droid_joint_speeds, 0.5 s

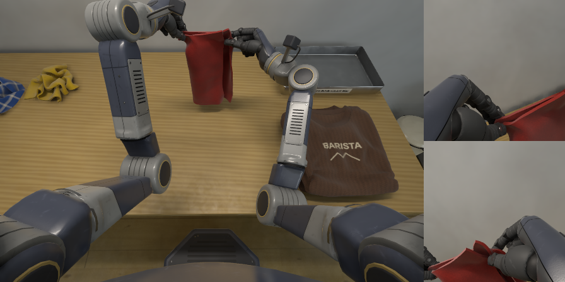R joints -19 30 29 85 57 -55 11, 631 -45 1110, 25 95 -20, 96 -21 20, 0, tips 14 52 123, 16 66 125, 6 46 64, -10 43 56, -22 42 51. L joints -17 45 14 96 5 -80 8, 631 81 1143, 35 -36 -86, -93 -3 -37, 0, tips 15 -36 125, 22 -51 126, 7 -49 126, -12 -47 122, -28 -49 109. Torso joints 639. Base. Head 0 60. Camera 101 0 1483, 49 0 -87, 0 -100 0

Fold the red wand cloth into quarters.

[0.00, 0.00, 0.01, -0.03, 0.04, 0.01, -0.03, 1.00, 0.000, 0.000, 0.000, 0.000, 0.000, 0.000, 0.000, 0.000, 0.000, 0.000, 0.000, 0.000, 0.000, 0.000, 0.000, 0.00, 0.00, 0.00, -0.01, 0.00, 0.01, 0.00, 1.00, 0.000, 0.000, 0.000, 0.000, 0.000, 0.000, 0.000, 0.000, 0.000, 0.000, 0.000, 0.000, 0.000, 0.000, 0.000, 0.000, 0.000, 0.000, 0.000, 0.00, 0.00]
